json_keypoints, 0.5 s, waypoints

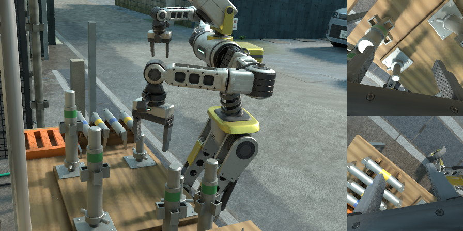R 198 -424 444, -12 -17 -98, -91 42 4, 64. L 384 472 363, 1 0 -100, 72 -70 1, 90. Base. Camera 564 1470 814, -22 -91 -34, -98 21 6
{"right": {"points": [212.5, -403.3, 561.0, 236.1, -441.2, 442.0, 160.1, -406.4, 445.3]}, "left": {"points": [383.0, 472.2, 482.9, 423.8, 434.1, 363.3, 345.1, 510.7, 362.5]}, "base": [0.0, 0.0, 0.000]}

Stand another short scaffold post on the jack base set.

{"right": {"points": [212.2, -403.2, 561.4, 235.9, -441.2, 442.4, 159.9, -406.5, 445.6]}, "left": {"points": [317.5, 507.6, 457.4, 365.7, 480.9, 337.5, 270.5, 535.6, 337.3]}, "base": [-0.2, 0.0, 0.000]}
